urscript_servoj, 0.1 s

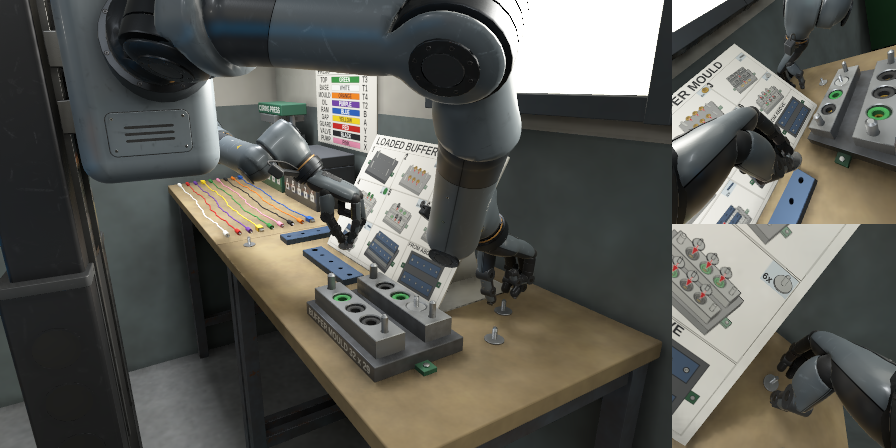R joints 69 66 -112 106 4 -33 108, 572 -176 45, 8 5 -100, 98 18 8, 29, tips 16 24 124, 26 70 124, 6 69 124, -13 40 66. L joints 16 57 -68 141 -3 -63 62, 373 43 107, 7 -8 -99, -88 47 -10, 0, tips 16 -38 122, 24 -56 125, 6 -49 122, -13 -42 57. Torso joints 710. Base. Camera 55 -765 409, 33 89 -30, 94 -35 -3
servoj([1.2022, 1.1467, -1.9501, 1.8445, 0.0681, -0.5735, 1.8909]) # right
rq_move(178) # right
set_thumb([0.016, 0.024, 0.124]) # right
set_index([0.026, 0.070, 0.124]) # right
set_middle([0.006, 0.069, 0.124]) # right
set_ring([-0.013, 0.040, 0.066]) # right
servoj([0.2795, 0.9961, -1.1924, 2.4522, -0.0458, -1.1011, 1.0815]) # left
rq_move(255) # left
set_thumb([0.016, -0.038, 0.122]) # left
set_index([0.024, -0.056, 0.125]) # left
set_middle([0.006, -0.049, 0.122]) # left
set_ring([-0.013, -0.042, 0.057]) # left
set_torso([0.710])
set_base([0.000, 0.000, 0.0000])

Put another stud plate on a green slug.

servoj([1.2017, 1.1477, -1.9500, 1.8449, 0.0672, -0.5737, 1.8913]) # right
set_thumb([0.016, 0.023, 0.123]) # right
set_index([0.026, 0.070, 0.125]) # right
set_middle([0.006, 0.068, 0.124]) # right
servoj([0.3880, 0.8018, -1.2422, 2.3981, -0.0247, -1.2527, 1.0735]) # left
set_thumb([0.018, -0.045, 0.120]) # left
set_index([0.023, -0.049, 0.123]) # left
set_middle([0.006, -0.048, 0.122]) # left
set_ring([-0.013, -0.041, 0.057]) # left
